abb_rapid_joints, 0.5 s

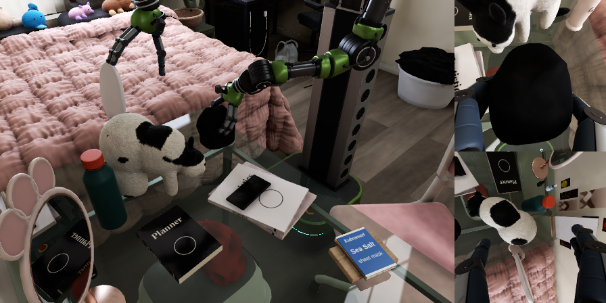R joints -12 72 26 9 -108 13, 826 -48 425, 48 10 -87, 88 -5 47, 126, tips 0 -75 146, 12 74 147, -12 74 147. L joints -24 5 85 39 -53 78, 584 -40 138, 59 -9 -80, -15 -99 0, 91, tips 0 54 146, 12 -53 147, -12 -55 147. Torso joints 729. Camera 1171 760 796, -49 -61 -62, -77 63 -2
T_ROB_R: MoveAbsJ [-12.0,72.5,25.8,8.6,-108.0,13.1], vmax, fine, tool0;
T_ROB_R: g_MoveTo 126.1;
T_ROB_R: Set_thumb [0.0,-74.8,145.6];
T_ROB_R: Set_index [11.5,73.6,146.7];
T_ROB_R: Set_middle [-11.5,73.6,146.7];
T_ROB_L: MoveAbsJ [-24.2,5.4,85.4,38.7,-52.6,78.3], vmax, fine, tool0;
T_ROB_L: g_MoveTo 90.7;
T_ROB_L: Set_thumb [0.0,53.8,146.1];
T_ROB_L: Set_index [11.5,-52.6,146.8];
T_ROB_L: Set_middle [-11.5,-55.3,147.0];
Set_torso [728.8];

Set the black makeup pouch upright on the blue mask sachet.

T_ROB_R: MoveAbsJ [-12.0,72.3,26.1,8.6,-108.2,13.1], vmax, fine, tool0;
T_ROB_L: MoveAbsJ [-10.4,-4.1,97.5,40.0,-57.1,76.7], vmax, fine, tool0;
T_ROB_L: g_MoveTo 70.6;
T_ROB_L: Set_thumb [0.0,38.8,145.1];
T_ROB_L: Set_index [11.5,-40.6,146.8];
T_ROB_L: Set_middle [-11.5,-42.3,147.0];
